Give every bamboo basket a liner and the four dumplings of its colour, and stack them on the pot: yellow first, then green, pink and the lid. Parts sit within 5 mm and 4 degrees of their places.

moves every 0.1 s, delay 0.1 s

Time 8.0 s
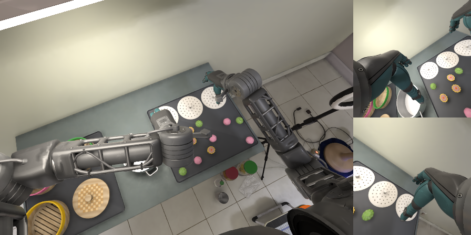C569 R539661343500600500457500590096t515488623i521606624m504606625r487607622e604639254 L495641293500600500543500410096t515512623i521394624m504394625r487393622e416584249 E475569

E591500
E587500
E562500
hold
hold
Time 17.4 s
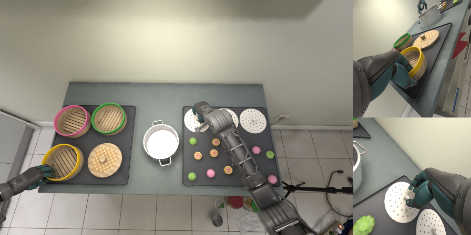C569 R523690323501600500466501594029t515524624i524568625m506569626r490540566e574644221 L360694254510599511436515425008t515466625i521444626m504442626r488442622e392625169 E500569

Lt500499500i500502499m500505500r500505500
Lt501492497i499507497m500502499r500508500
L500499500t502477491i499515494m500504497r500507498
L500495500t505464482i498522490m500507495r501506497
L500488500t505462479i498524488m501508495r501507497
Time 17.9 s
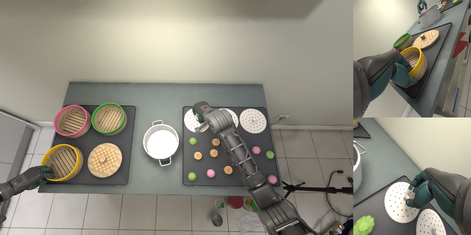C569 R523690323501600500466501594029t515524624i524568625m506569626r490540566e574644221 L360694254510599511436515425001t515464624i521447626m504448624r487448623e392625169 E500569

L499477500t504462479i496525487
L500466500t504463480i497526487r501506497
L503456501500501500500r502507497
L509453502500503500500
L524463505500506500500e497489489
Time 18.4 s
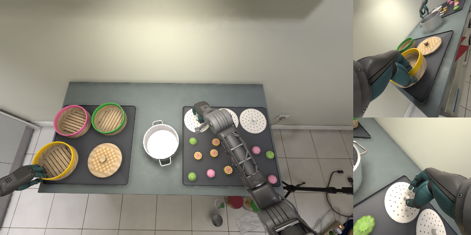C569 R523690323501600500466501594029t515524624i524568625m506569626r490540566e574644221 L360680254509599511436514425000t517462624i522447626m505449623r487449622e391621165 E500569

L539476508500508499500
L549487509500510499500
L551492510500510499500
L551494510500510500500
L550495510501510500500t502464480
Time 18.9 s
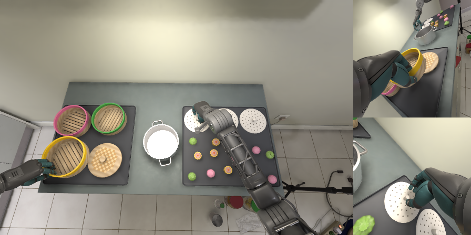C569 R523690323501600500466501594029t515524624i524568625m506569626r490540566e574644221 L380668257511599508425514435000t517462624i521447626m505450623r488449622e392618161 E500569

L547495509501509499500
L541496508500507499500
L528497506
L517497504
L508498502
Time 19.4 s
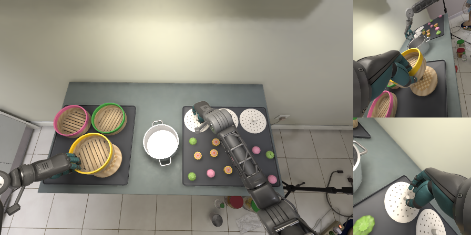C569 R523690323501600500466501594029t515524624i524568625m506569626r490540566e574644221 L402666262511599507417513446000t517462624i521447626m505450623r488449622e392620162 E500569

hold
L500500500t501464481m499506497r501508496
hold
L501500500
L505499502
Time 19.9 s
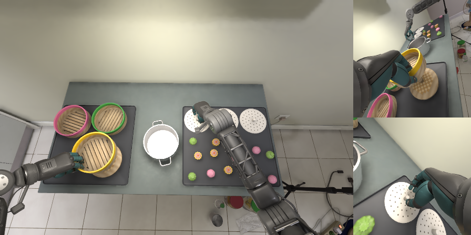C569 R523690323501600500466501594029t515524624i524568625m506569626r490540566e574644221 L405665262512599507417514445000t516462624i521447626m504450623r487450622e393620162 E500569

L511498504501501499500
L523497506
L534496509500501500500
L543495512500502500500
L547496513500503499500
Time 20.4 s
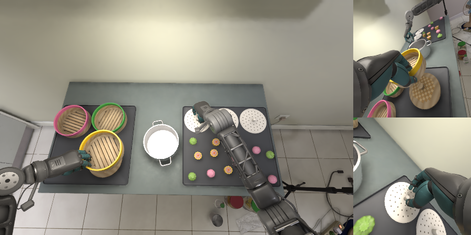C569 R523690323501600500466501594029t515524624i524568625m506569626r490540566e574644221 L414664265512599507417514447000t516462624i521447626m504450623r487450622e393621163 E500569

L549497514500503499500
L550498514500503499500
L550498514500503499500
L550499514500503499500e510518525
L550499513e515520526
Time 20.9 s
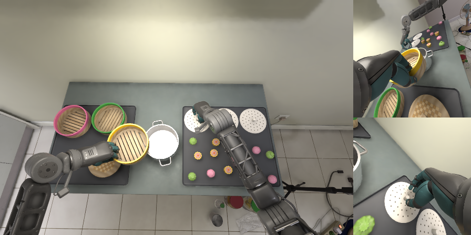C569 R523690323501600500466501594029t515524624i524568625m506569626r490540566e574644221 L440663272513599506414514451000t516462624i521447626m504450623r487450622e393628173 E500569

L549499513501502498500t500464481i497527486m501505498r502509495e517520526
L544503512501502499500e518517523
L536508510
L523511506r501507496
L510511502500500499500
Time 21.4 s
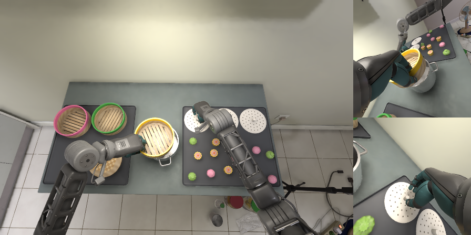C569 R523690323501600500466500594029t515524624i524568625m506569626r490540566e574644221 L463664278514599506413515454000t516462624i521447626m504450624r488450622e402637186 E500569

L502507501
hold
hold
hold
L500503499
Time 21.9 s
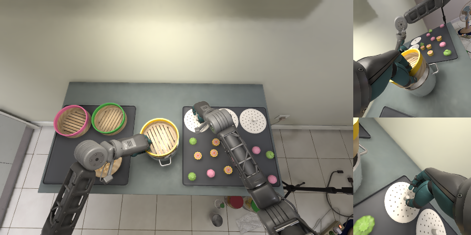C569 R523690323501600500466501594029t515524624i524568625m506569626r490540566e574644221 L466668279515599506413516454000t516462624i521447626m504450624r487450622e403638187 E500569

L500506499
L500509499499500499500
L499510499t499464481r502508496
L499509500499500499500
L500508500
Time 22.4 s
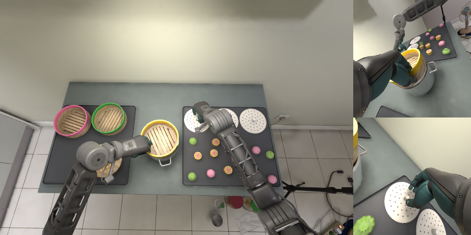C569 R523690323501600500466501594029t515524624i524568625m506569626r490540566e574644221 L466672278515599504413516454000t516462624i521447626m504450624r487450622e403638186 E500569

L501506500501500499500
L501506501502500498500
L500506500502500498500
L499506500502500498500
hold
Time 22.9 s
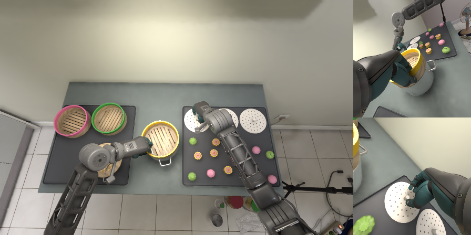C569 R523690323501600500466501594029t515524624i524568625m506569626r490540566e574644221 L467675279518598506413519454000t516462624i521447626m504450624r488450622e404638185 E500569

L500501500
hold
hold
R501505501t500505500i500496500m500494500 L500501500t498481492i499514494m500503498r501504498
R501511502 L500502500t500501500i500501500m500501500r500501500
R501515501t500505500i500496500m500494499 Lt500502500i500498500m500498500r500498500
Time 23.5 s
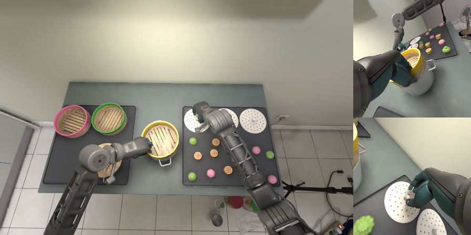C569 R524692323501600500466501594025t515526624i524567625m506566626r490540566e574644221 L466676279519598507413520454000t516463624i522447626m504450624r488450622e404638184 E500569

R500516500t500505500i500496500m500494499 L500501500t500504500i500495500m500495500r500495500
R500514500i500496500m500495500 L500495500t500508500i500488500m500487501r499487501
R500509500t500504500i500496500m500496500 L500486500t499517499i500479498m500486500r500480500e501501500
R500504500t500504500i500495500m500496500 L500474500t499513500i499481498m500485501e500501502
R500502500t500504500i500496500m500495500 L497466501500499500500t499506500i499491498m500490501e497500505
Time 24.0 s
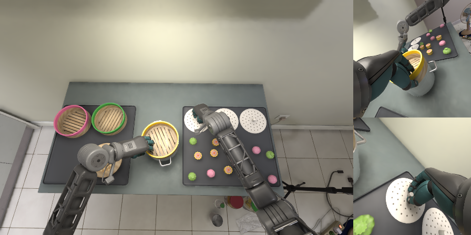C569 R524698323501600500466500594012t515533624i524561625m506558625r490540566e573644221 L466672279519598507413520454026t515476624i521432626m504437624r487434622e404638184 E500569

Rt500505500i500495500m500495500 L483466507500495500500e493498505
Rt499500500i500497500m501500500 L469473514499490501500t500498500i500503500e493498502
Rt500506498i499498499m500499498r500500499 L458487518499485501500
R500499500t501512496i499496498m500496497r500500497 L453500521499482501500
R500495499t502516495i498495498m499493497 L450510521499481501500
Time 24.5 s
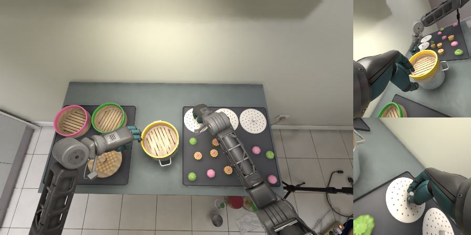C569 R524698324501600500466500594007t515535625i524557625m506556625r490540566e573644221 L453660285516598509422518440034t515478624i521429625m504429625r488428622e401637185 E500569

R500488500t502514495i499494498r500500497 L451513522500481502500e504501495
R501477500i498493497m499493497r500500497 L452516522500480502500e508503497
R501467500r500500497 L453519521500480502500e508504500
R500457500t501512496i498491497r500500497 L453520521499481502500e507504503
R500452500t500511496m500497499r500500497 L455521520499482502500e508505507
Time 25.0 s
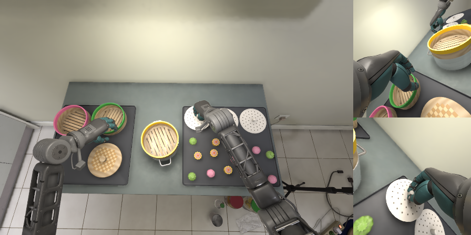C569 R524687323500600500466500594003t516538624i524559625m505553624r490540561e574643221 L427668296510599512447516416034t515478624i521429625m504429625r488428622e403637184 E500569

R500452501 L462525517500485502500
R501459500r500501498 L472529513500489501500
R500470499 L484525507500494501500
R500482500 L493517503
R500491500i498490496r500501499 L498509500
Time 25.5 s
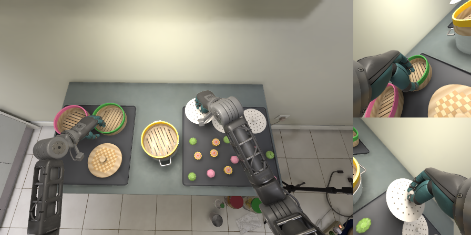C569 R524666323501600500466500594003t516538624i524559626m505553624r490541558e575642225 L411681303506599513465514407034t515478624i521429625m504429625r488428622e406639187 E500569

L500503500
hold
Rr499501499
R499500500
R496497497
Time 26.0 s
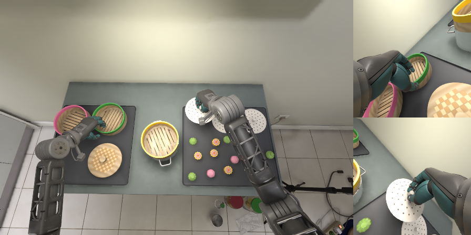C569 R524665323501600500466501594002t515538624i524558625m505553624r490542556e575642226 L411682304505599513465514407034t515478624i521429625m504429625r488428622e406639187 E500569

R491494494500501501500
R483489487501501501500
R475484481e497501498
R467482474501499501500e499500501
R463483472501500501500e495501500
